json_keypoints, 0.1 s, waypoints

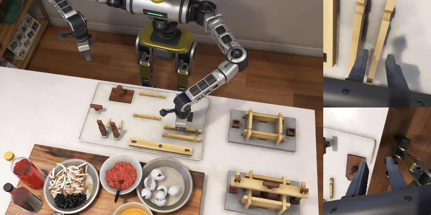R 350 -260 223, 0 0 -100, -84 -54 0, 32. L 504 242 57, 0 0 -100, -99 -11 0, 31. Base. Camera 1197 418 1432, -48 -19 -86, -30 95 -4
{"right": {"points": [349.7, -259.7, 343.1, 371.8, -245.8, 223.1, 328.2, -273.7, 223.0]}, "left": {"points": [504.3, 241.2, 176.6, 478.8, 238.7, 56.7, 529.6, 244.4, 56.6]}, "base": [0.0, 0.0, 0.000]}

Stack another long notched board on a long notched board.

{"right": {"points": [349.7, -259.8, 343.0, 371.8, -245.9, 223.1, 328.2, -273.8, 223.0]}, "left": {"points": [504.4, 241.1, 150.8, 479.0, 238.5, 30.8, 529.8, 244.4, 30.8]}, "base": [-0.1, 0.0, 0.000]}
